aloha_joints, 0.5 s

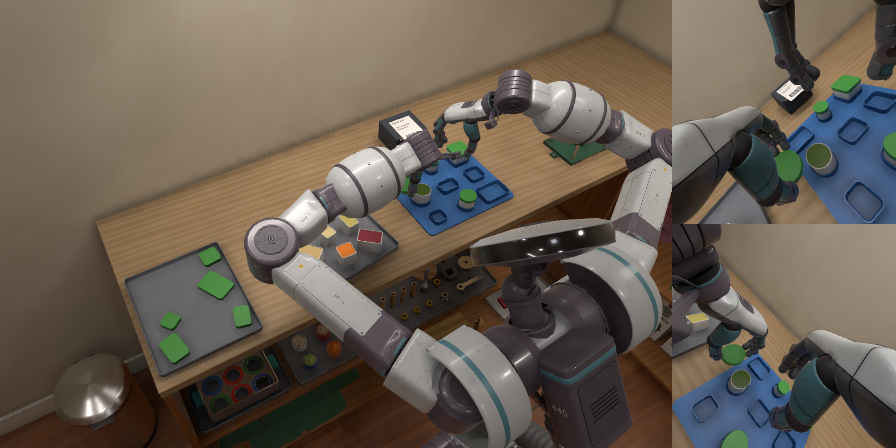R joints 129 69 -66 121 83 -82 35, 667 -276 198, 0 0 -100, 95 31 0, 61, tips 21 17 153, 34 98 155, 10 99 155. L joints 136 23 -87 111 66 -81 71, 695 -136 110, -1 0 -100, -94 33 0, 53, tips 21 -20 153, 34 -94 154, 9 -93 154. Torso joints 273. Base. Camera -148 640 1248, 55 -35 -76, -55 -84 -1
[2.376, 0.393, -1.512, 1.931, 1.158, -1.405, 1.243, 0.45, 0.021, -0.020, 0.153, 0.034, -0.094, 0.154, 0.009, -0.093, 0.154, 2.253, 1.197, -1.146, 2.108, 1.457, -1.433, 0.605, 0.51, 0.021, 0.017, 0.153, 0.034, 0.098, 0.155, 0.010, 0.099, 0.155, 0.273, 0.000, 0.000, 0.000]

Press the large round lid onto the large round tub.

[2.365, 0.276, -1.523, 1.868, 1.126, -1.417, 1.297, 0.33, 0.021, -0.025, 0.153, 0.034, -0.093, 0.154, 0.009, -0.091, 0.154, 2.207, 1.386, -1.101, 2.078, 1.544, -1.390, 0.415, 0.51, 0.021, 0.017, 0.153, 0.034, 0.098, 0.155, 0.010, 0.099, 0.154, 0.275, 0.000, 0.000, 0.000]
